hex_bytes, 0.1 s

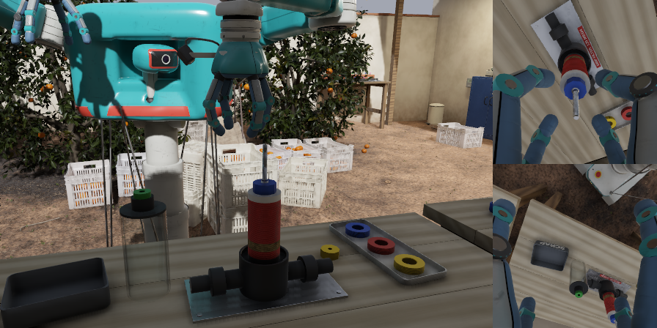R -389 -41 820, 0 100 1, 100 0 -5, 126, tips 0 -73 123, 72 0 123, 0 72 123, -72 0 123. L -10 100 608, -1 100 2, -53 -2 85, 54, tips 0 34 123, 33 0 123, 0 -34 123, -34 0 123. Base. Camera 386, 0 26 97, 100 0 0

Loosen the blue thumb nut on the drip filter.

8008008008008008000008008008008008008008008008008008008007707A88628138089B192C800800800800800800800800800800800800800800800
